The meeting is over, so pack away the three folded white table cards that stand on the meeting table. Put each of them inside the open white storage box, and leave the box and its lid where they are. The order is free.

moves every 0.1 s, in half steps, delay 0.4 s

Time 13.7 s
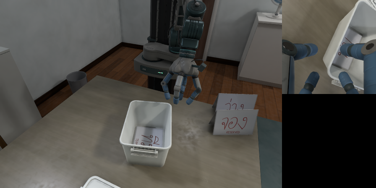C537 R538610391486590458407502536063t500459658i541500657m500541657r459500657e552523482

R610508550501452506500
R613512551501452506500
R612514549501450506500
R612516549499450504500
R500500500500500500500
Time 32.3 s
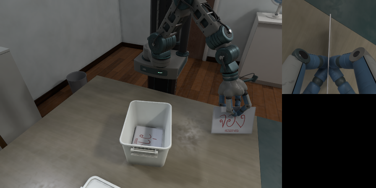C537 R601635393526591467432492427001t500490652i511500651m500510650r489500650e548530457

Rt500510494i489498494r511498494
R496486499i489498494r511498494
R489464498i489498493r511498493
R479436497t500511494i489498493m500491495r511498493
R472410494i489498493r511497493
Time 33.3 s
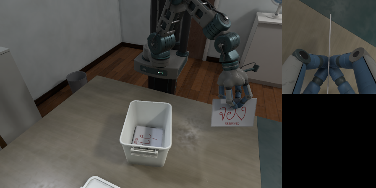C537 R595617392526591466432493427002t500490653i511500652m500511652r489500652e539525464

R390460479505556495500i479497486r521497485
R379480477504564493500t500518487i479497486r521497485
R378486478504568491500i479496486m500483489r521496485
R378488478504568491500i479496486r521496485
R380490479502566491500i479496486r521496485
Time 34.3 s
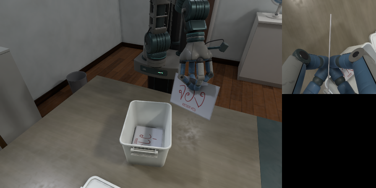C537 R542593382502591458401506509001t500491653i511500652m500511652r489500651e520521478

R401498480492560508500i480495486r521495485
R422498484494548508500i480495486r521495485
R444500489496534507500t500518487i480495486r521495485
R468500493497520505500i480495486r521495485
Ri480495487r521495485
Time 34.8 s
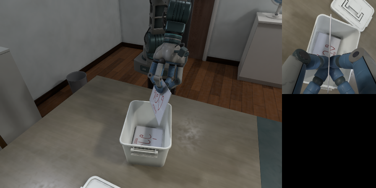C537 R514592377478588458419508558001t500491652i511500652m500511652r490500651e521521475

Rt500516489i483494490m501489494r518494488
Rt500513492i490494494m501496498r511494493
R500500500t500513491i490494494r512494493
R498514499500500502500t500514491i489494494m501495498r512494493
R497538495504502501500t500512492i489492494m500493497r513500492
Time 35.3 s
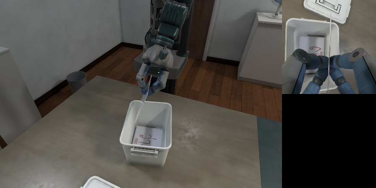C537 R503591375466586462434507575001t500491652i511500652m500511652r490500651e522522468

R495566489506502501500i489492494
R492588485509502502500i489491494
R490600486511502502500t500513491i488491493m500491495r515501490
R493604487512500499500t500516489i485491490m500488493r519501487
R493600489512500499500t500518487i481491488m500485491r522500484
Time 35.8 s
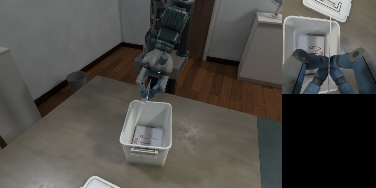C537 R503597375465587464434505575002t500490653i512500652m500511652r489500652e523523466

R494596491514500499500t500519486i480491487m500484490r524500482
R496582493512500499500i481491487r524500481
R497560495508500500500i481491488m500485491
R500534498504500499500t500518487i481491488r524500481
R500514500i481491487r525500480
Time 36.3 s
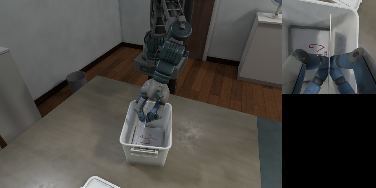C537 R501626371465590476435495576001t500491652i511500652m500511652r490500651e524530447

Rt500513491i489490494m500494497r519500486
Rt500511493i492489496m500497499r517500488
Rt500512492i492492496r516499488
Rt500506496i496497498m500498499r508500495
Rt500500499i500500499m500499500r500500499
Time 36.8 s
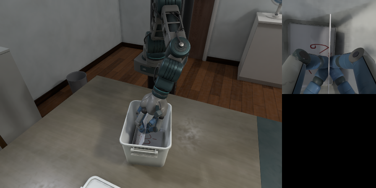C537 R500635371465591480435492576001t500491652i511500652m500511652r490500651e524534442

Rt500498500i502500500m500502500r498500500
Rt500496500i504500500m500504500r496500500
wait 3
Rt500498500i499500500r501500500
Rt500494502i504500502m500504502r496500503
Rt500492504i507500504m500507504r493500505
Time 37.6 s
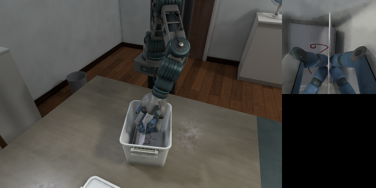C537 R500635371465591479435492576010t500486653i516500652m500515653r485500651e524534442

Rt500492504i508500504m500508504r492500505
Ri506500503m500506503r493500503
Rt500497501i504500502m500504502
R502494500t500491500i510500501m500510501r489500501
R507474503498498500500t500479501i521500501m500521501r479500501
R510450508494496499500t500475500i526500500m500526500r474500500
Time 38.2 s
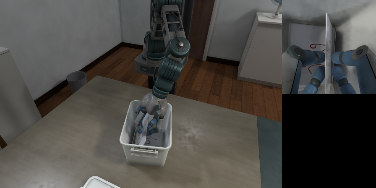C537 R500635371465591479435492576024t500478656i521500656m500521656r480500655e524534442

R516426515489494496500t500481500r480500500
R518410523488492493500
R516398533488492484500e465456597
R510396541486492475500
R499404549486490466500
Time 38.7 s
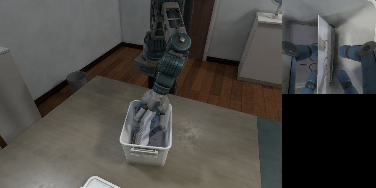C537 R501629371465591477434494575063t500458658i540500658m500540658r460500658e524532446

R499418549487490464500
R500438541493492469500
R498460527496494476500
R499482513
hold
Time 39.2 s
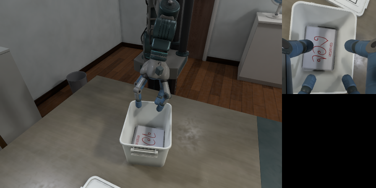C537 R505604380483591462429515569084t500449657i551500657m500551657r449500657e515521472

hold
hold
hold
hold
hold
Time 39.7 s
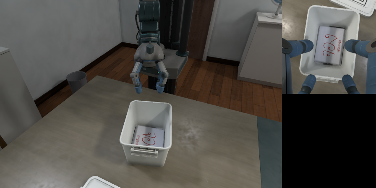C537 R506594386500591458430530565084t500449657i552500657m500551657r449500657e509521484

hold
hold
hold
hold
hold
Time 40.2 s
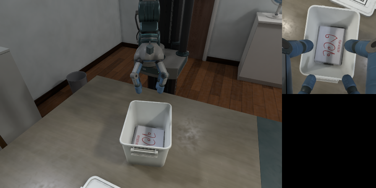C537 R506594386500591458430530565084t500449657i552500657m500551657r449500657e509521484

hold
hold
hold
hold
hold
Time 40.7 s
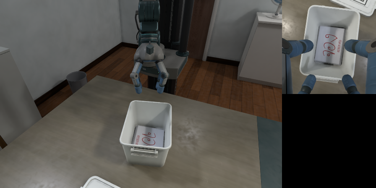C537 R506594386500591458430530565084t500449657i552500657m500551657r449500657e509521484

done
